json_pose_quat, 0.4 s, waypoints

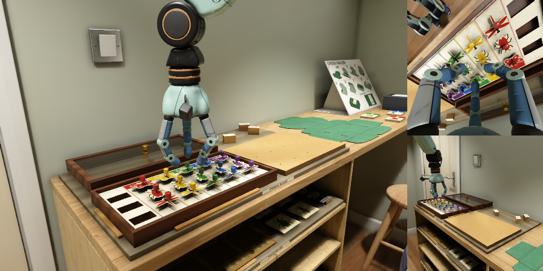R 399 237 98, 4 -3 -100, 92 39 3, 40, tips 0 -28 147, 24 14 147, -24 14 147. Base. Camera -35 561 291, 74 -62 -27, -65 -76 -3
{"arm": {"position": [0.399, 0.237, 0.098], "rotation": [0.027, 0.552, 0.833, -0.001], "gripper": 0.040, "thumb": [0.000, -0.028, 0.147], "index": [0.024, 0.014, 0.147], "middle": [-0.024, 0.014, 0.147]}, "base": [0.000, 0.000, 0.000]}

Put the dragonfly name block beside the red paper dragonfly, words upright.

{"arm": {"position": [0.463, 0.104, 0.098], "rotation": [0.070, 0.389, 0.918, 0.017]}}
